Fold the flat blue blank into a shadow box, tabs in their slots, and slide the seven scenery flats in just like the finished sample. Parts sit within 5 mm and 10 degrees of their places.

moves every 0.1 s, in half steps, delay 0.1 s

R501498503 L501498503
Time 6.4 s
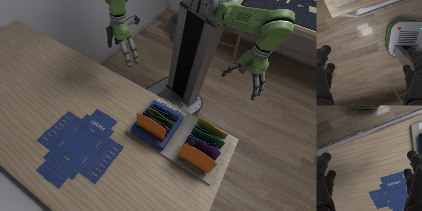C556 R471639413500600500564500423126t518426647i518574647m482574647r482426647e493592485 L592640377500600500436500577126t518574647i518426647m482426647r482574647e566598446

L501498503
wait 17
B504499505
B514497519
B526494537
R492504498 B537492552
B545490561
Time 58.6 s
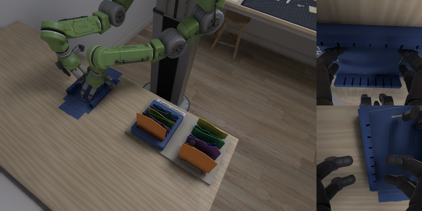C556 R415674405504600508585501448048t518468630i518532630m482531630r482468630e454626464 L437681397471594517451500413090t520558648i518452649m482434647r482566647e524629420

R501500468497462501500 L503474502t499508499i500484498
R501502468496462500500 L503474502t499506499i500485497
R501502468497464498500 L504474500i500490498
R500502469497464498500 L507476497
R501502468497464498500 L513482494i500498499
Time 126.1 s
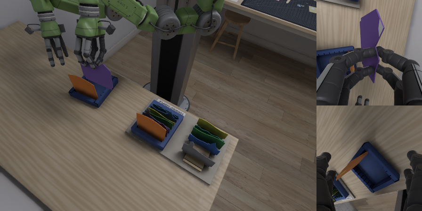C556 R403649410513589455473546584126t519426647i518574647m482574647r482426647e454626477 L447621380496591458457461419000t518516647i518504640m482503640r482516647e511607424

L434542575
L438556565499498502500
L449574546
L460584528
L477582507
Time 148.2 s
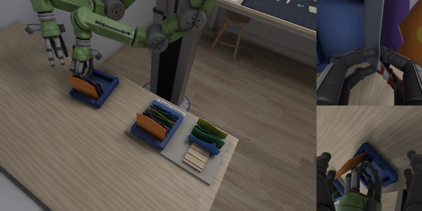C556 R403649410513589455473547584126t519426647i518574647m482574647r482426647e454626476 L424670403484591462463459417000t520517646i518503640m482503641r482517647e508633432

Lt499506500i500494503m500494503
Lt499506502i500495503m500495503r500502500
Lt499501502i500498502m500498502
Lt500498501i500499501m500498501
Lt500497500i500498502m500497502r500499500
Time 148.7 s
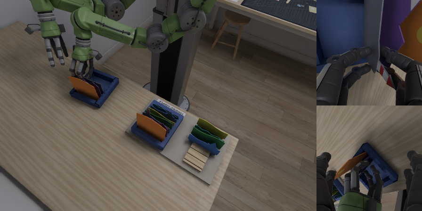C556 R403649410513589455473547584126t519426647i518574647m482574647r482426647e454626476 L424670403484591462463459417009t519522647i518497644m482496645r482520646e508633432

Li500497502
Lt499499500i500497502m500497501
Li500497501
Li500498501
Lt500499500i500498501
Lr500501500
L503492499
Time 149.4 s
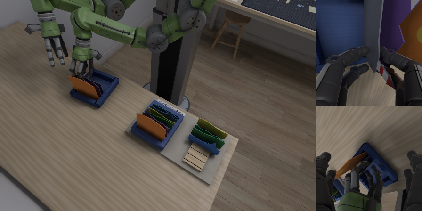C556 R403649410513589455473547584126t519426647i518574647m482574647r482426647e454626476 L424670403484591462463459417011t518520647i518492647m482492646r482519646e508633432

L503466499
L505436496
L511414481
L519406465
L528416445
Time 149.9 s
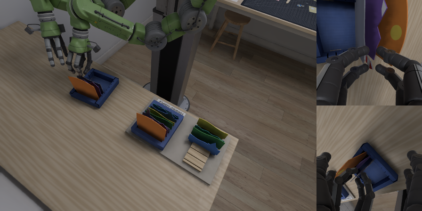C556 R403649410513588455473547584126t519426647i518574647m482574647r482426647e454626476 L425653399484591462463459417011t518519647i518492647m482492646r482520646e506628430

L536430424
L542448411498500499500
L545462406497502498500
L547476402498502496500
L548484400498502496500
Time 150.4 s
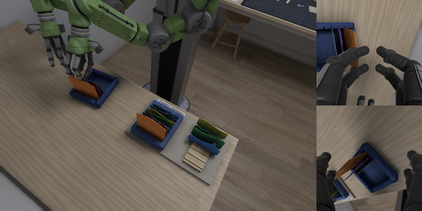C556 R403649410513588455473547584126t519426647i518574647m482574647r482426647e454626476 L436640375484591462461459418011t518519647i518492647m482492646r482520646e508624420

L548492400497502498500
L548496400
L549500399498502499500
L549504401497502498500
L553508403
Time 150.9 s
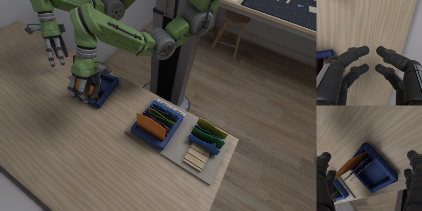C556 R403649410513588455473547584126t519426647i518574647m482574647r482426647e454626477 L448640348485591461459458419011t518519647i518492647m482492646r482520646e512624408

L556508406498502499500
L560506408498502499500
L567506412497502498500
L574504419
L582504425498502499500
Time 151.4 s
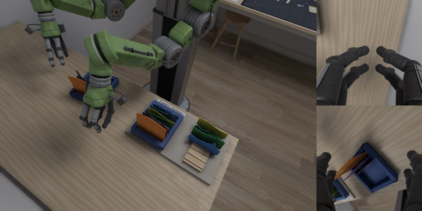C556 R403649410513589455473547584126t519426647i518574647m482574647r482426647e454626477 L465642323486590460457458420011t518519647i518492647m482492646r482520646e519624397

L588504434497502498500
L596502445497502498500
L603498459497504498500
L608496471
L609496488497502498500
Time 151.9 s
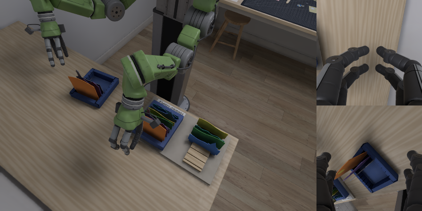C556 R403649410513589455473547584126t519426647i518574647m482574647r482426647e454626477 L494642308486590458454457423011t518519647i518492647m482492646r482520646e531626393

L609494500
L611494513498502496500
L609492523
L606492533499502497500
L605492539499502497500
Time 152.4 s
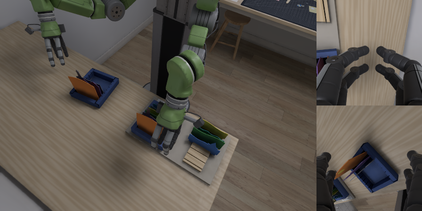C556 R403649409513589455473546584126t519426647i518574647m482574647r482426647e454626477 L520641312486589457451456425011t518519647i518492647m482492646r482520646e545630400

L604496541499502497500
L604500541499502497500
L604504541499502497500
L602512540499502497500
L600522539499502497500
